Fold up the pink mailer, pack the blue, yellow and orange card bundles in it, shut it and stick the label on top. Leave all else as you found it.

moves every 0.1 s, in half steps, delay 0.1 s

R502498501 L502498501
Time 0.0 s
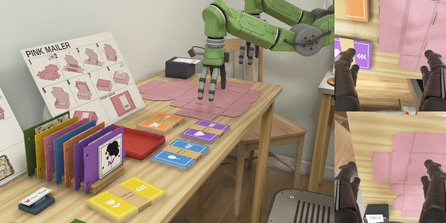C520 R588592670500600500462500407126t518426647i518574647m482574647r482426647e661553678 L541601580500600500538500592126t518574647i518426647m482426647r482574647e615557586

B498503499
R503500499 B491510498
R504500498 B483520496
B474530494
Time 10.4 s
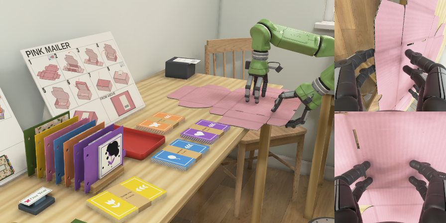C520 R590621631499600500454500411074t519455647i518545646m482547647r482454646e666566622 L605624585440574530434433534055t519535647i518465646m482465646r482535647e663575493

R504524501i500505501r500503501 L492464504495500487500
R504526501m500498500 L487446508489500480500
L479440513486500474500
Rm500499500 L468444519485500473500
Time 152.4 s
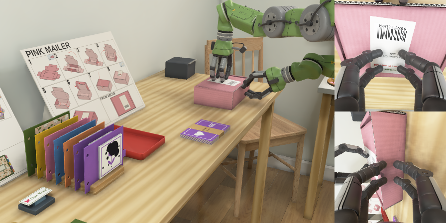C520 R581612626421547540542588478012t519486647i518514647m482514647r482486646e705572592 L555605638495600502456500410029t518522646i518478645m482478646r482523646e591542567

L544510474501500503500
L544510474501500503500m500499500
L530512481
L512514489
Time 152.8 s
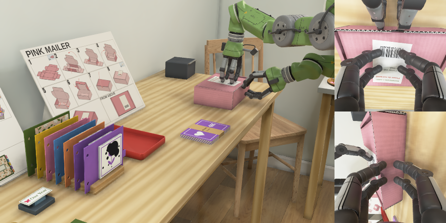C520 R581612626421547540542588478012t518486646i518514647m482514647r482486646e705572592 L564605634492600504456500410029t518523646i518477646m482476646r482523646e598547560

L503514492
hold
Rt500499500
hold
R501498498t501497500i500503500m500502500r500498500 L502510494t500502501r500501500
R513488492t501490500i500508500m500508500r500491500 L502488494t500505501i500496501m500497500r500504500
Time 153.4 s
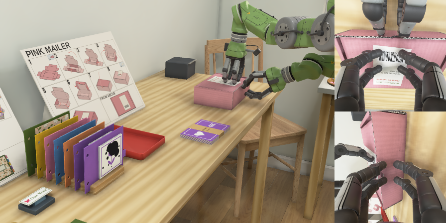C520 R580612626421547540542588478012t518486646i518514647m482514647r482486646e705572592 L566605633492600504456500410029t518522646i518477646m482476646r482523646e598548559

R525476488t500485500i500514500m500513500r500486500 L502460489t500511501i500490501m500491501r500509500
R530452501495500489500t500488500m500512500 L500446464504500508500t500513500i500486500m500487500r500513500
R530428520490502476500t500494500 L499454427507500515500t500511500i500488500m500489500r500511500
R525416527486500471500t500499500 L499464405509500516500m500493500
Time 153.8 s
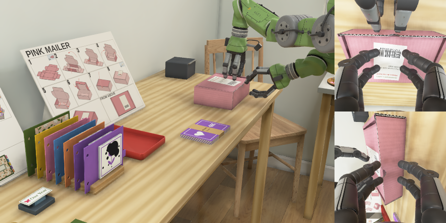C520 R585608626423550540544587477036t518473646i518525647m482524647r482475646e709569592 L565599631490599505456500410046t518532647i518470647m482469647r482531647e600547556

R522418525486498471500r500499500 L496466403507500515500
R513446516492498480500 L494468406506500516500e531528415
R504478508 L495468407506498516500r500501500e531526415
R502498504 L497468408506498516500e533520416
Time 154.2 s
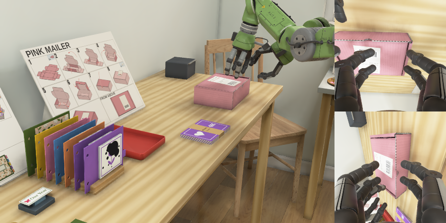C520 R589593630433566534559575471040t519472646i518528647m482528647r482472646e701568582 L565591611479597511456501410060t518538647i518462646m482463647r482537647e606554537

L498468411504500515500e533516420
L497478440502500511500e521508449
L499492473e508502481
Le500498500
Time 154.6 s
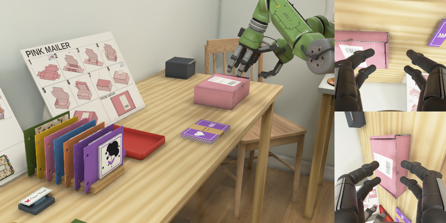C520 R590592631434567534560575470040t519472646i518528647m482528647r482472646e700569582 L564585595469594516456501410060t518538647i518462646m482463647r482538646e613557521

hold
hold
hold
hold
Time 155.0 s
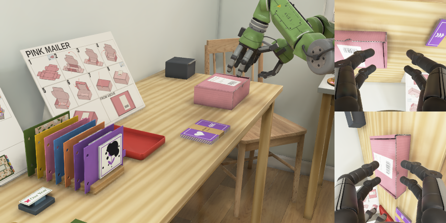C520 R589593631434567534560574470040t519472646i518528647m482528647r482472646e701568582 L564585595469594515456500410060t518538647i518462646m482463647r482538646e613557521

hold
hold
hold
hold
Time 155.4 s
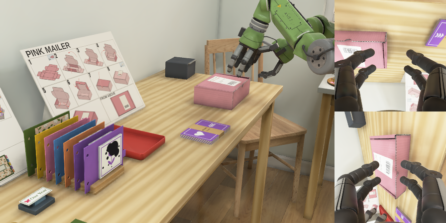C520 R590593631434567534560574470040t519472646i518528647m482528647r482472646e701568582 L564585595469594515456500410060t518538647i518462646m482463647r482538646e613557521

hold
hold
hold
hold
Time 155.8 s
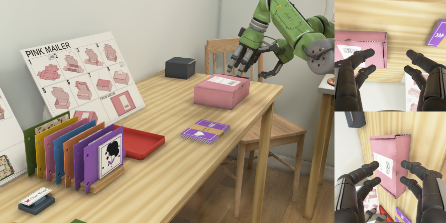C520 R589593631434567534560574470040t519472646i518528647m482528647r482472646e701568582 L564585595469594515456500410060t518538647i518462646m482463647r482538646e613557521

hold
hold
hold
hold
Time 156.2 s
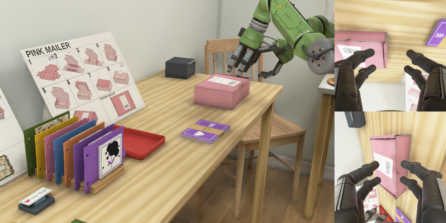C520 R590593631434567534560574470040t519472646i518528647m482528647r482472646e701568582 L564585595469594515456500410060t518538647i518462646m482463647r482538646e613557521

done
